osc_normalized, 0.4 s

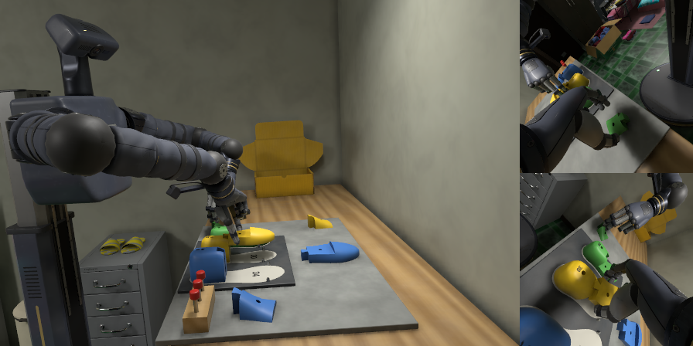R 459 -88 84, 27 3 -96, -10 99 0, 48, tips 15 14 124, 24 76 125, 7 78 125, -10 43 56, -22 41 51. L 374 140 71, 0 0 -100, 25 97 0, 57, tips 15 -11 125, 24 -83 126, 6 -83 126, -10 -40 66, -22 -39 59. Camera 608 -1006 402, -8 98 -17, 100 7 -6

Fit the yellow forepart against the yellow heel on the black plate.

[-0.001, -0.001, -0.061, 0.000, 0.000, 0.000, 0.31, 0.000, 0.000, 0.000, 0.000, 0.000, 0.000, 0.000, 0.000, 0.000, 0.000, 0.000, 0.000, 0.000, 0.000, 0.000, 0.000, 0.000, 0.000, 0.000, 0.000, 0.000, -0.20, 0.000, 0.000, 0.000, 0.000, 0.000, 0.000, 0.000, 0.000, 0.000, 0.000, 0.000, 0.000, 0.000, 0.000, 0.000]
